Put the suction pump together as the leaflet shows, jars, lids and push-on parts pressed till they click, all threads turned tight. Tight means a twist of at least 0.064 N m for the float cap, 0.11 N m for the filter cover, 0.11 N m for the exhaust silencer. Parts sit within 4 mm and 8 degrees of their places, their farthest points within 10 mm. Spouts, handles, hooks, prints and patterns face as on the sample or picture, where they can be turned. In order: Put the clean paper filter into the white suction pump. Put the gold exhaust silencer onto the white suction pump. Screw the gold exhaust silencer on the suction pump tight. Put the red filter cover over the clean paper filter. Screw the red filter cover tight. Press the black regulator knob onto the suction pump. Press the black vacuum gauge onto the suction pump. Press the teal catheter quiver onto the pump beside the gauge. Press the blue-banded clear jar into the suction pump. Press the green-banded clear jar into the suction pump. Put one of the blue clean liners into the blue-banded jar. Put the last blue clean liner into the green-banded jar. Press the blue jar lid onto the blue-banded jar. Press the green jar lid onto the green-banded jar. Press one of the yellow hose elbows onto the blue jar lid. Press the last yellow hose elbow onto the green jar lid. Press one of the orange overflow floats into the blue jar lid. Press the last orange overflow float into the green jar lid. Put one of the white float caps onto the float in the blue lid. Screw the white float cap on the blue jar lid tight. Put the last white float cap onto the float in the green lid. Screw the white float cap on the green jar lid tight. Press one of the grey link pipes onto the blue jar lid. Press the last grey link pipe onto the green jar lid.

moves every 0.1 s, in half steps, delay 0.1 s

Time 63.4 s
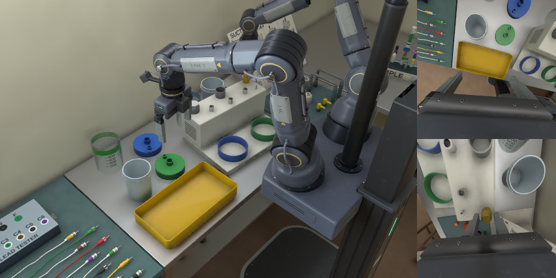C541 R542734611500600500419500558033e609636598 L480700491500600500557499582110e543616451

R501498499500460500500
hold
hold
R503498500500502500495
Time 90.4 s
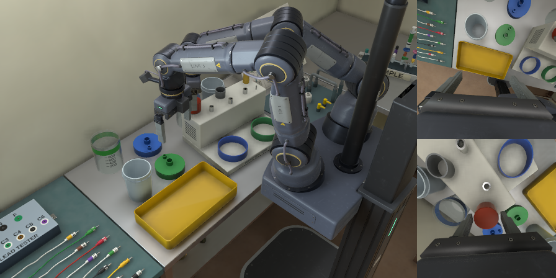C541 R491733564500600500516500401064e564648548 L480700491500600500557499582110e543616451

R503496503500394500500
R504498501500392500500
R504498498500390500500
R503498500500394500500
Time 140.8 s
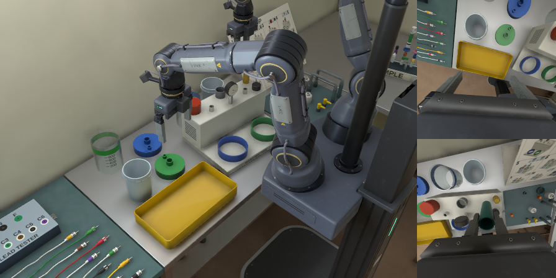C541 R530704600500600500576499565031e602624577 L480700491500600500557500582110e543616451

R425514436
R442516451499502501500
R458518463
R480520480
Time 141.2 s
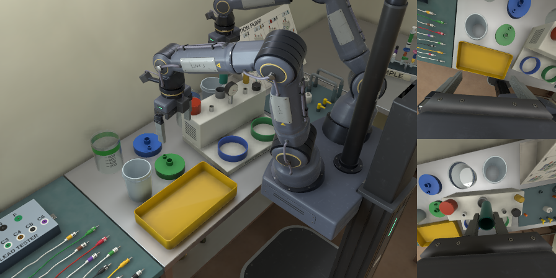C541 R517708588500600500577500564031e591629573 L480700491500600500557499582110e543616451

R495522493
R501514501
hold
hold
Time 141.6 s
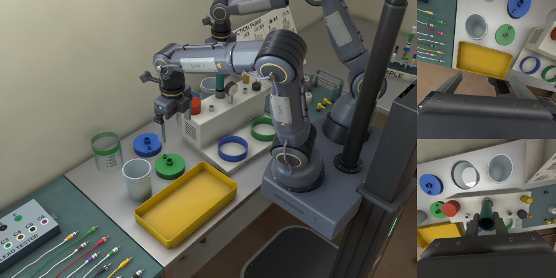C541 R515711587500600500577500564031e589630573 L480700491500600500557499582110e543616451

hold
hold
hold
R507498501
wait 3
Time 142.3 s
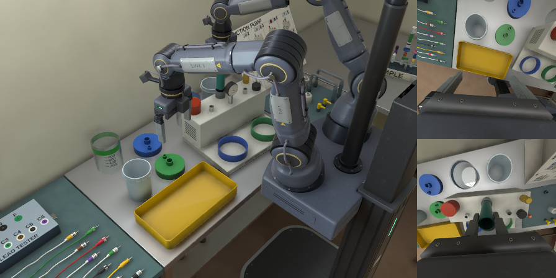C541 R516711588500600500577500564031e590630573 L480700491500600500557499582110e543616451

hold
R503500500
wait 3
R503502500
R503506500
R503512500
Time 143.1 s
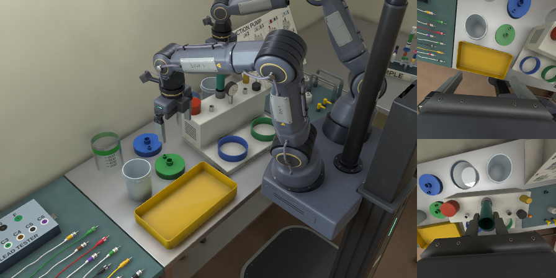C541 R516712588500600500577500564031e590630573 L480700491500600500557499582110e543616451

R503516500
R503510500
hold
hold
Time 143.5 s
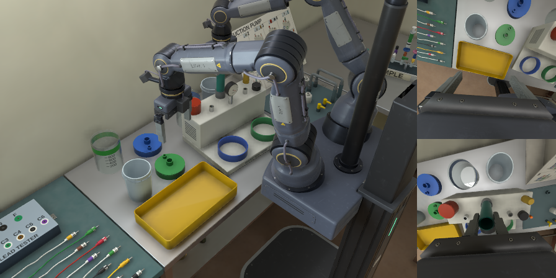C541 R516714588500600500577500564031e589630574 L480700491500600500557499582110e543616451

R503516500
R503532500
R503538500
R503534500
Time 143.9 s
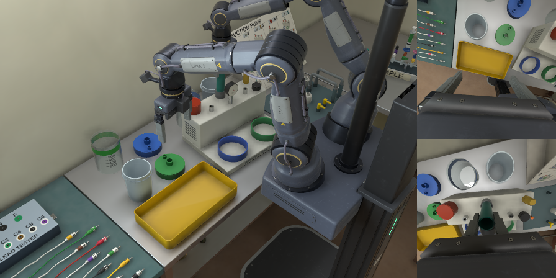C541 R516718588500600500577500564031e588631574 L480700491500600500557499582110e543616451

R503522500
hold
hold
R503506500500500500515
hold
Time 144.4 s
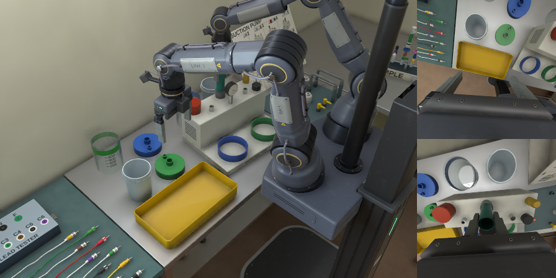C541 R516721588500600500577500564031e587632574 L480700491500600500557499582110e543616451

hold
hold
hold
hold
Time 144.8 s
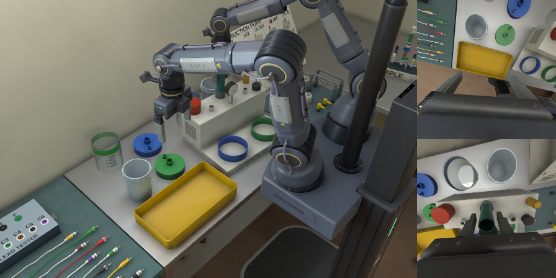C541 R516722588500600500577500564046e587632574 L480700491500600500557499582110e543616451

hold
hold
R503480500 L503498503499494501500
R503460500 L503500511499486501500
R503446500 L505502531500482500500
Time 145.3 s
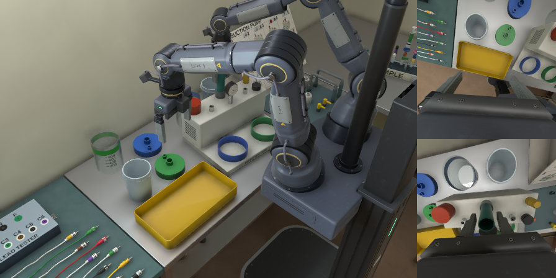C541 R516719588500600500577500564046e588631574 L480700491500600500554500584110e542616451

R504446501 L504504552500478500500
R512456505 L506506578500476500500
R526472510500502500500 L507508595500478500500
R554480521 L506510604500482500500
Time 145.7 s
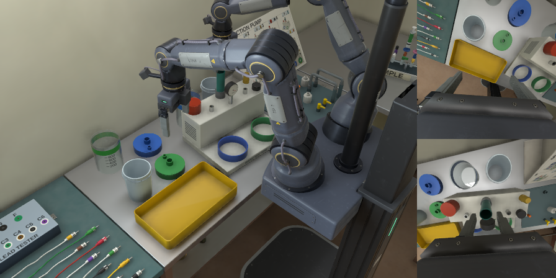C541 R517709588500600500577500564046e592628573 L481702504500600500539500592110e534618456

R577482531500502500500 L507512603501484501500
R594482536500504500500 L509514604501484501500
R600484538 L509514604501486501500
R600488538 L506516604500486500500
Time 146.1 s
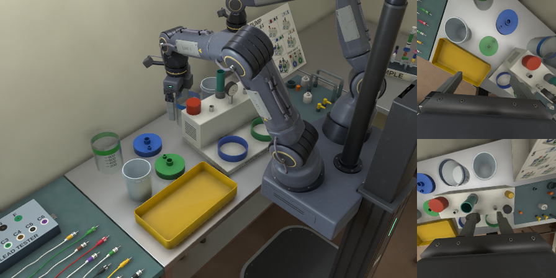C541 R534705595500600500578500562046e608621575 L482705527500600500528500596110e522622468

R600490538500502500500 L506518604500486500500
R601488539 L506520604501486501500
R603488538 L506520602501488501500
R601490537 L506522599501488501500
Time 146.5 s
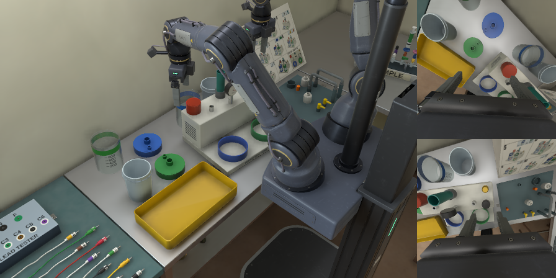C541 R556703604499600500579501562046e626617574 L483709550500600500517500599110e514628485

R598490537500502497500 L504526597501486501500
R600490538 L506532599501486501500
R597490538500502500500 L504536595501486501500
R598490537 L504542592501484501500e488558583
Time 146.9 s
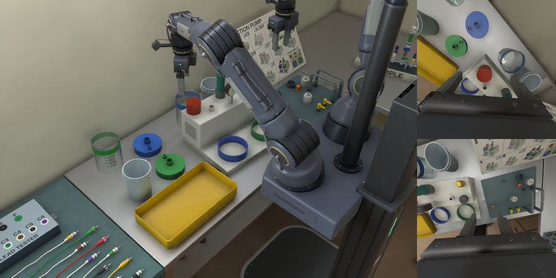C541 R577701612500600500579500561046e641616571 L484715572500600499507501600110e511637504

R600490535501502499500 L505548588500480500500
R598492537 L504560576501478499500
R596492537500502500500 L502574561503478500500
R587492532500502500500 L501576535501484501500
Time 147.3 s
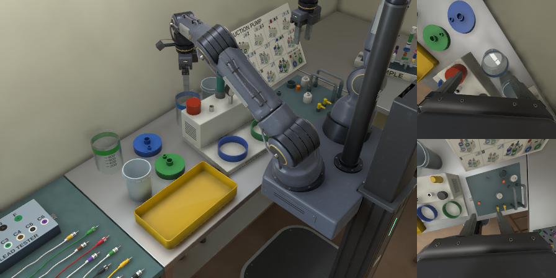C541 R599700621500600500580500560046e651616566 L485728591501600499492501600110e511651521

R574492525 L501570514501492501500
R553494518501502499500 L500554503
R533496511 L499534499
R517496505499502499500 L500516497
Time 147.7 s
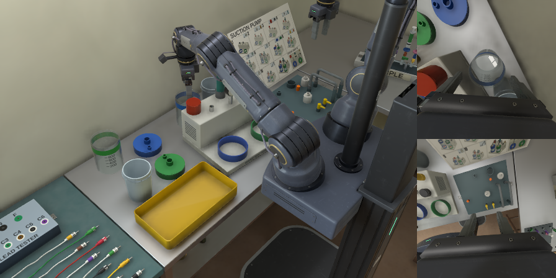C541 R613699626500600500581500559046e655616563 L485741594500600500486500599110e510657525

hold
hold
L500498497
hold
hold
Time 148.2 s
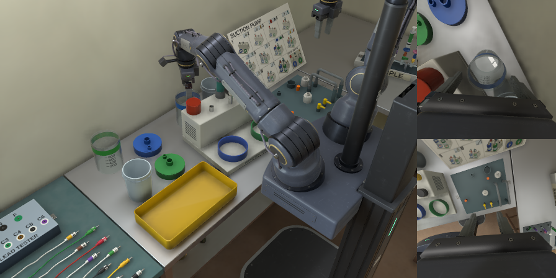C541 R614698627500600499581500558046e654616564 L485743594500600500486500599110e510657525

R498500496
R497500495 L500498497
hold
hold
hold
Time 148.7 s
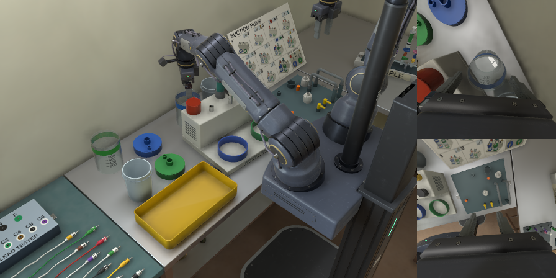C541 R614699626500600499581500558046e654616564 L484743594500600500486500599110e510657525

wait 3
L500516497
L501532499
R500498497 L501538499
L501536499
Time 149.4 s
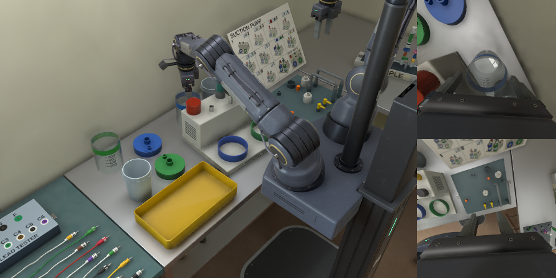C541 R614699626500600499581500558046e654616564 L485748595500600500486500599110e509660526

L500532497
L500524497
L500512497
hold
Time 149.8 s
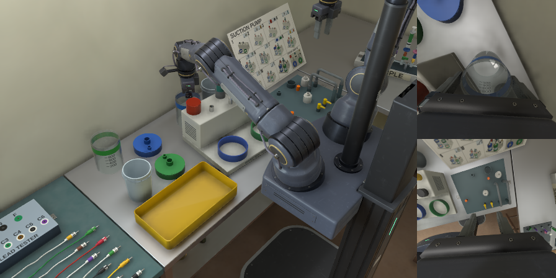C541 R613699626500600499581500558046e654616564 L484754595500600500486500599110e509663527

hold
L500498497500500500460
L500498497500500500460
L500500497500500500460
hold
L501498499500500500460
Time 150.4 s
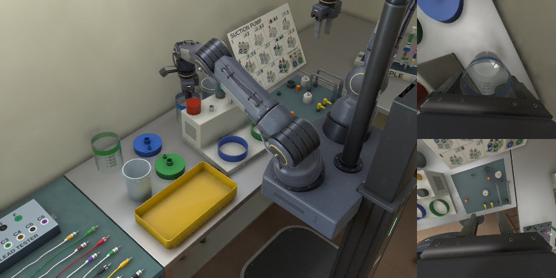C541 R613699626500600499581500558046e654616564 L484754594500600500486500599100e509663527

L501498499500500500490
L501498499501500501490
L500498497501500501490
L500498497
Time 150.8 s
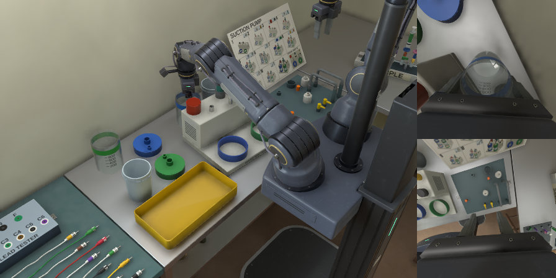C541 R614699626500600499581500558046e654616564 L485754594500600500486500599100e509663527

hold
L500498497500500500500
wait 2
L501480499
L501460499
L501432499
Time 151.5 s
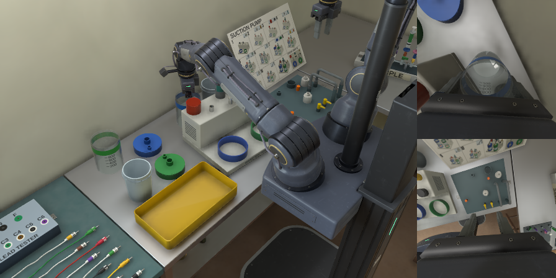C541 R613699627500600499581500558046e654616564 L484752594500600500486500599100e509661526

L500410497
L500394497
L500390497e509468484
L501388499500504500500
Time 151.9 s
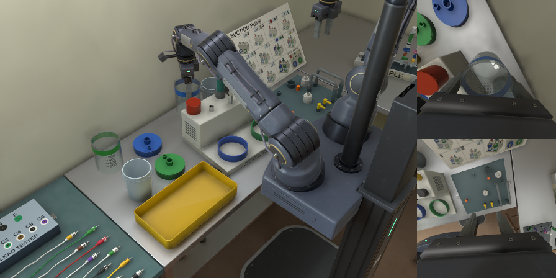C541 R614699626500600499581500558046e654616564 L484732594500600500486500599100e512652523

L501390496500508500500
L503390484500520500500
L508396470500530500500
L517404448501536499500
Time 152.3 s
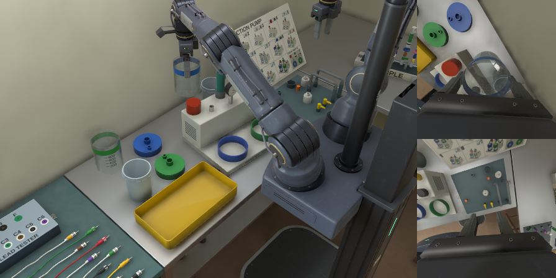C541 R613699627500600499581500558046e654616564 L485709592500600500497500600100e515645518

L527422428500536500500
L537444413500536500500
L548466409500534500500
L557488406499530499500
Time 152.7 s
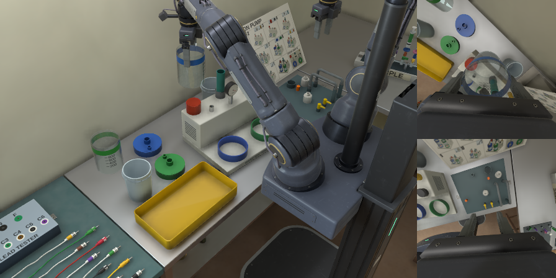C541 R614699626500600499581500558046e654616564 L492694577500600500524500597100e518630500

L563504408499528499500e517460408
L567518415499528499500
L570530421499528499500
L572542428500528500500
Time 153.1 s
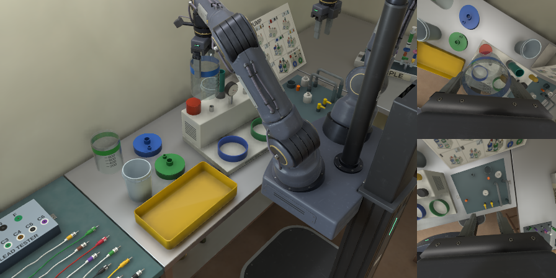C541 R613699626500600499581500558046e654616564 L505696558500600500545500589100e523622481

L571554435500528500500
L565566448499530499500
L560578457499530499500
L548590467500532497500
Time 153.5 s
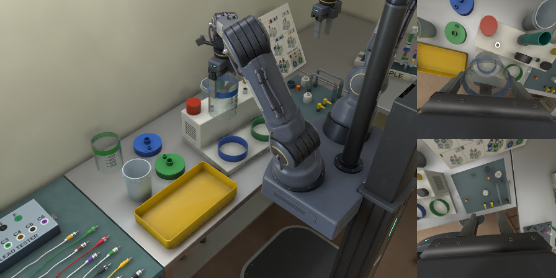C541 R613698626500600499581500558046e654616564 L520709545500600500564500577100e526620474

L536594478501530499500
L523592486500520500500
L511576494
L503558497
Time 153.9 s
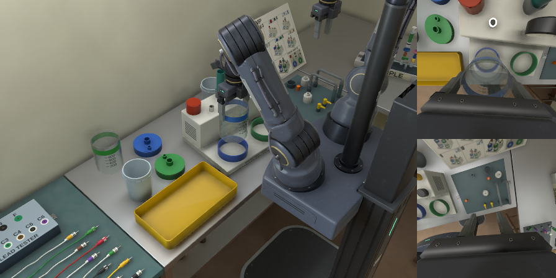C541 R613699626500600499581500558046e654616564 L527730542500600500577500564100e521623482

L501538499
L500516497
hold
hold
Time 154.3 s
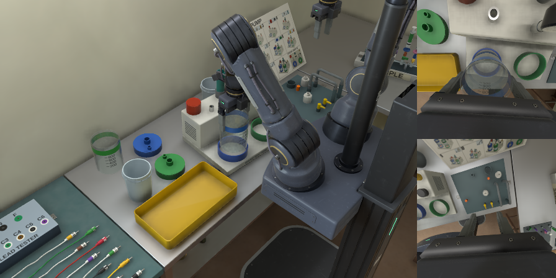C541 R613699626500600500581500558046e654616564 L527737541500600500576500565100e520624485

hold
hold
hold
L501498499
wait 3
L500502500
L500506503
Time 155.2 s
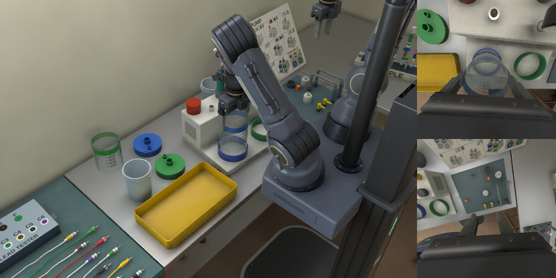C541 R613699626500600499581500558046e654616564 L527737542500600500576500565100e520624486

L501512501
L501516499
L501510499
hold
